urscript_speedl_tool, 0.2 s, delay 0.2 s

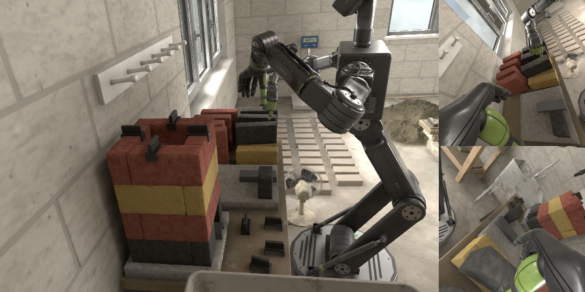R 196 569 1473, -25 97 0, -5 -1 -100, 63, tips 14 -7 124, 15 100 126, 7 43 74, -10 40 66, -22 39 59. L 106 356 1078, 0 100 1, 28 1 -96, 96, tips 15 12 123, 21 -106 124, 4 -106 125, -13 -107 122, -28 -104 102. Base. Camera 813, -3 44 90, 100 7 0

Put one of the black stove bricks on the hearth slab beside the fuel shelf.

speedl(in_tool([-0.016, 0.003, 0.032, 0.01, -0.03, 0.00]), a=5) # right
rq_move(107) # right
set_thumb([0.005, 0.046, 0.000]) # right
set_index([0.002, -0.032, 0.001]) # right
set_middle([0.000, 0.000, 0.000]) # right
set_ring([0.000, 0.000, 0.000]) # right
set_little([0.000, 0.000, 0.000]) # right
speedl(in_tool([-0.002, 0.002, 0.001, 0.00, 0.00, 0.00]), a=5) # left
rq_move(0) # left
set_thumb([0.000, 0.000, 0.000]) # left
set_index([0.000, 0.000, 0.000]) # left
set_middle([0.000, 0.000, 0.000]) # left
set_ring([0.000, 0.000, 0.000]) # left
set_little([0.000, 0.000, 0.000]) # left
set_base([0.000, 0.000, 0.00])
